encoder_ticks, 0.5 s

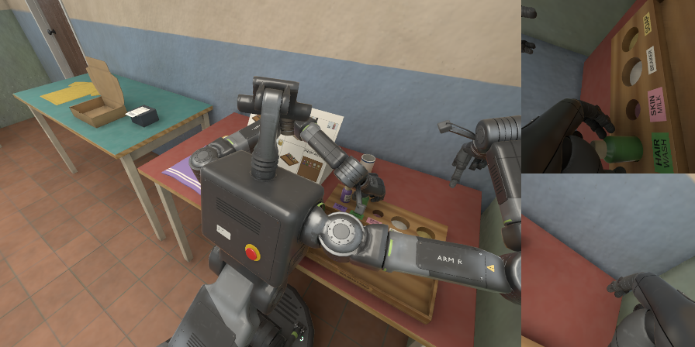R joints 127 76 -85 104 86 -85 28, 497 -401 219, 0 1 -100, 100 0 0, 96, tips 15 -12 123, 24 105 124, 6 106 125, -10 39 67, -22 38 60. L joints 115 -14 -92 102 56 -87 59, 390 -197 79, 36 27 -89, -62 79 -1, 45, tips 15 -17 124, 24 -77 125, 6 -77 126, -10 -40 66, -22 -39 59. Torso joints 159. Base. Camera -312 -300 707, 60 48 -64, 62 -79 -2
3498,2915,1082,3229,3029,1082,2363,96,15,-12,123,24,105,124,6,106,125,-10,39,67,-22,38,60,3353,1889,997,3207,2689,1060,2716,45,15,-17,124,24,-77,125,6,-77,126,-10,-40,66,-22,-39,59,159,0,0,2048

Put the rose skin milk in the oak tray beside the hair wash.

3493,2911,1091,3250,3026,1077,2387,70,15,4,124,24,87,126,6,90,125,-10,41,66,-21,38,60,3480,1957,1060,3234,2827,1059,2718,57,15,-11,124,24,-83,125,6,-82,126,-10,-40,65,-21,-40,59,159,0,0,2048
